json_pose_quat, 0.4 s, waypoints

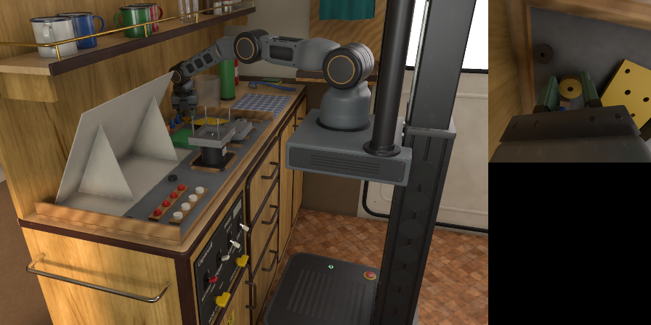R 691 -171 831, 8 -19 -98, -92 -39 0, 36. Base. Camera -80 1121 1341, 34 -83 -44, -93 -37 -2
{"arm": {"position": [0.691, -0.171, 0.831], "rotation": [0.057, 0.831, -0.547, 0.086], "gripper": 0.036}, "base": [0.000, 0.000, 0.000]}

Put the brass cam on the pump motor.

{"arm": {"position": [0.681, -0.163, 0.854], "gripper": 0.029}}
